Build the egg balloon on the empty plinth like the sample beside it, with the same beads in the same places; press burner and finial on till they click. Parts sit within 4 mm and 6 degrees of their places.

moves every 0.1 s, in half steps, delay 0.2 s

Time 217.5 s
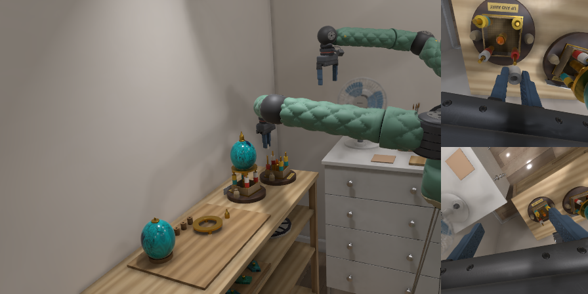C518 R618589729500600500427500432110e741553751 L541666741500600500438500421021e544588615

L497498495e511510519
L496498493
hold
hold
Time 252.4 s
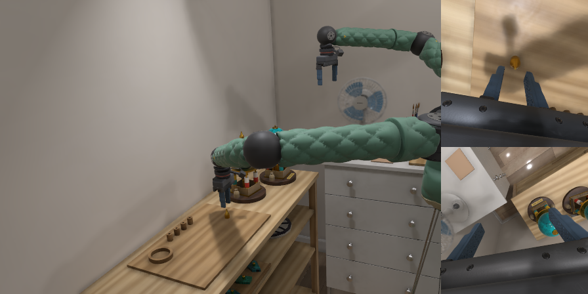C518 R617589729500600500427500432110e741554751 L486696639500600500454500411034e524598525

L502534499
L504538500
L504536500e495518532
L504528500e495516532
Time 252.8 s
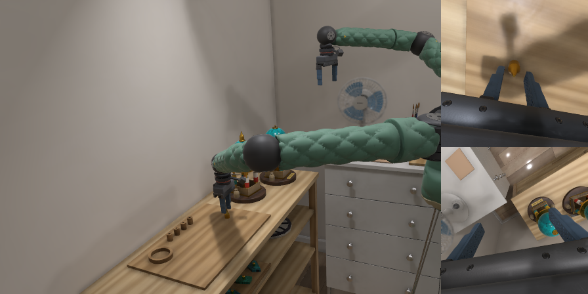C518 R617589729500600500427500432110e741554751 L485704639500600500454500411034e524601526

L503518501500500500500e497514527
Le498510522
L502498499
hold
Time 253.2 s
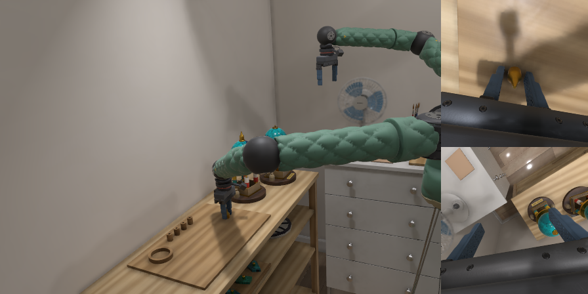C518 R617589729500600500427500432110e741554751 L486709639500600500454500411034e524603528

hold
hold
hold
L503496501500500500466
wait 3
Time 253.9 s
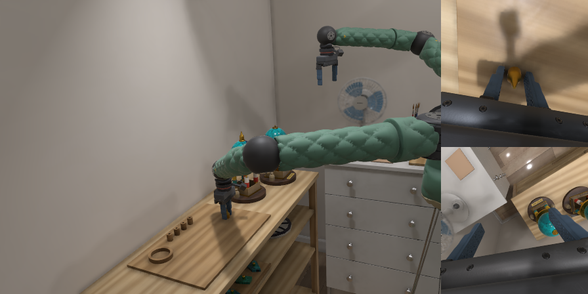C518 R617589729500600500427500432110e741554751 L486709639500600500454500411034e523602528

hold
hold
L507486501
L512468505
L527444515
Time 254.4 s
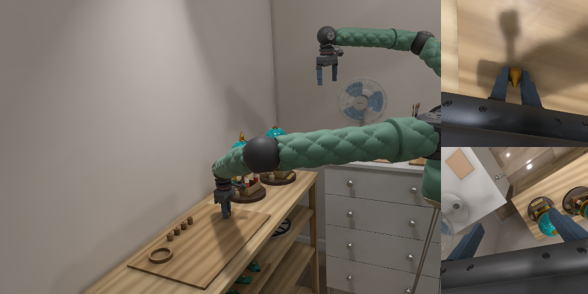C518 R617589729500600500427500432110e741554751 L486708639500600500454500411021e524602528

L545424528
L559414540e499468530
L564408549
L568410556
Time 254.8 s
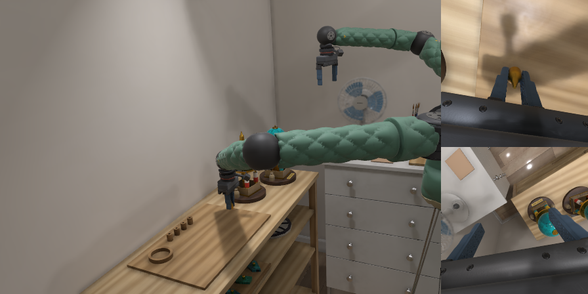C518 R617589729500600500427500432110e741554751 L493695644500600500454500411021e524597528

L564414558
L565418562e498470558
L564418565e499466569
L563420568e501466572
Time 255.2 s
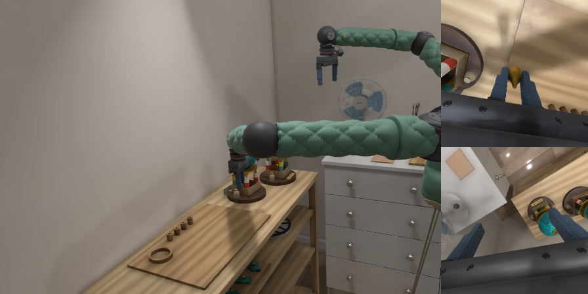C518 R617589729500600500427500432110e741554751 L506678656500600500454500411021e524590534

L564422574e503470576
L563424577e506470584
L562428578e507474587
L559428582e510476593
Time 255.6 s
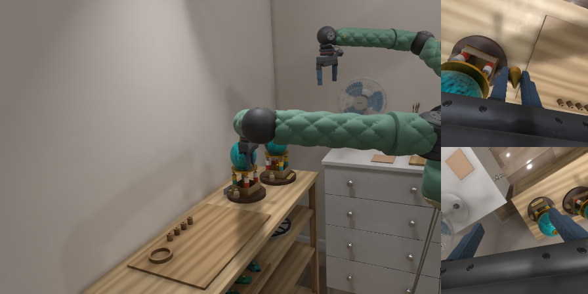C518 R617589729500600500427500432110e741554751 L518663671500600500454500411021e525582546

L557434583e514476595
L558436587e518476602
L554438589e522478605
L553440592e525480607
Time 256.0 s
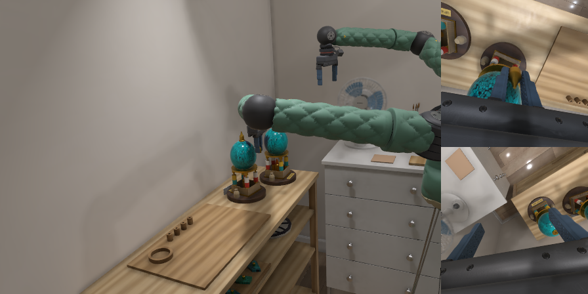C518 R617589729500600500427500432110e740554751 L531648691500600500454500411021e527575562

L552446593e530484607
L551450595e534490611
L548454599e539494616
L546458603e544498620
